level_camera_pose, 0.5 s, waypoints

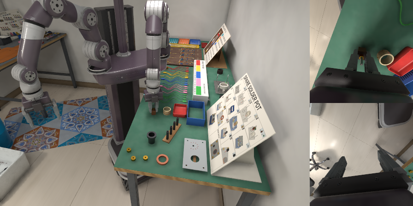R -479 543 628, 0 100 0, 87 0 50, 94. L -7 645 835, 0 100 0, 98 0 21, 23. Base. Camera 1482, 0 58 81, 100 0 0
R380636407500600500587500550094 L498661459500600500598500521023 B500500500

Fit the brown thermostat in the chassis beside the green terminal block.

L503639460500600499598500519021
